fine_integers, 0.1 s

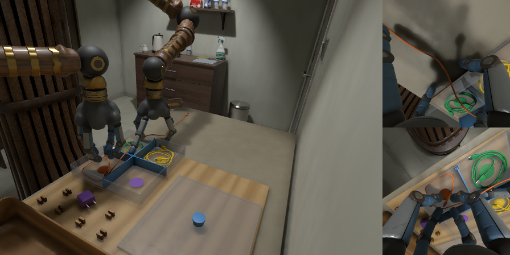R 457 -170 78, 0 -1 -100, 97 26 0, 33, tips 0 -26 179, 26 0 179, 0 26 179, -26 0 179. L 486 69 25, 0 0 -100, 100 3 0, 90, tips 0 55 179, 146 0 157, 0 -55 179, -145 0 159. Base. Camera 950 -591 483, -37 81 -45, 89 44 7
45694,-16962,7785,19099,24849,-123,3306,0,-2622,17905,2647,6,17894,-36,2643,17876,-2626,3,17908,48552,6903,2475,21835,22567,-68,8960,0,5454,17861,14586,-28,15738,-6,-5466,17865,-14476,6,15872,0,0,0

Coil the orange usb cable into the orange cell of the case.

45663,-16969,7709,12803,28693,-47,3291,0,-2615,17906,2634,11,17896,-33,2632,17879,-2661,-25,17886,48567,6903,2483,21834,22568,-71,8967,0,5465,17859,14592,-29,15731,-6,-5483,17835,-14782,7,15566,-3,-5,3
